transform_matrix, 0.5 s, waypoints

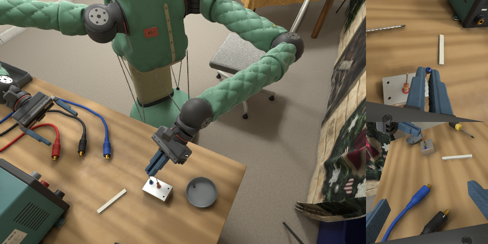R 533 -514 130, 73 54 -42, 57 -82 -8, 110. L 791 -316 94, 17 -80 -57, -98 -20 0, 7. Camera 1109 -354 704, -56 26 -79, 46 89 -4
right matrix: 0.386 0.566 0.729 0.533 0.181 -0.821 0.542 -0.514 0.905 -0.077 -0.419 0.130; gripper: 0.110
left matrix: 0.114 -0.980 0.166 0.791 -0.563 -0.201 -0.802 -0.316 0.818 -0.002 -0.575 0.094; gripper: 0.007

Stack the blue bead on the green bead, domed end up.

right matrix: 0.385 0.566 0.729 0.533 0.182 -0.821 0.541 -0.514 0.905 -0.076 -0.419 0.130
left matrix: 0.114 -0.980 0.166 0.791 -0.563 -0.201 -0.802 -0.316 0.818 -0.002 -0.575 0.061; gripper: 0.005
